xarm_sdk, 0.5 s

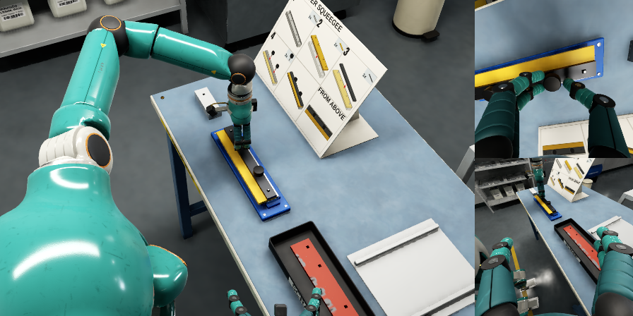R 335 -46 242, 24 86 -45, 96 -26 2, 126, tips 0 -75 146, 12 74 147, -12 74 147. L 395 480 71, 0 -2 -100, 8 100 -2, 28, tips 0 23 146, 12 -22 147, -12 -22 147. Base. Camera 178 -421 1120, 14 62 -77, 98 -22 1
right.set_servo_cartesian([335.0, -46.1, 242.0, 178.0, -63.1, 76.6])
right.set_gripper_position(850)
right.move_thumb(0.0, -74.9, 145.6)
right.move_index(11.5, 73.6, 146.7)
right.move_middle(-11.5, 73.6, 146.7)
left.set_servo_cartesian([394.5, 480.2, 71.1, -178.9, 0.2, 175.6])
left.set_gripper_position(192)
left.move_thumb(0.0, 23.3, 145.9)
left.move_index(11.5, -22.4, 146.8)
left.move_middle(-11.5, -22.1, 146.6)
base.move(0.0, 0.0, 0.0)

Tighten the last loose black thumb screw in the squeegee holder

right.set_servo_cartesian([334.9, -46.1, 242.2, 178.0, -63.1, 76.6])
left.set_servo_cartesian([393.4, 480.6, 70.4, -179.5, -0.5, 236.8])
left.set_gripper_position(189)
left.move_thumb(0.0, 22.5, 145.7)
left.move_index(11.5, -22.3, 146.7)
left.move_middle(-11.5, -22.2, 146.5)
